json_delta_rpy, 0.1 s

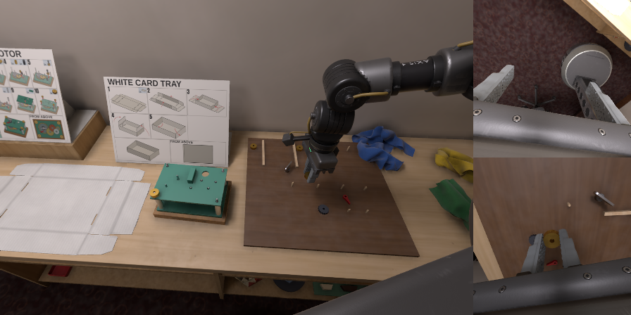R 449 -343 122, 0 0 -100, 98 -18 0, 22. L 295 458 312, 0 0 -100, 0 -100 0, 110. Base. Head -17 48. Camera 125 -23 649, 64 -19 -75, -29 -96 0

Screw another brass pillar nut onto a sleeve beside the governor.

{"right": {"position": {"x": 9.9, "y": 21.4, "z": 3.8}, "rotation": {"roll": 0.1, "pitch": -0.1, "yaw": 5.0}, "grip": 0.00}}
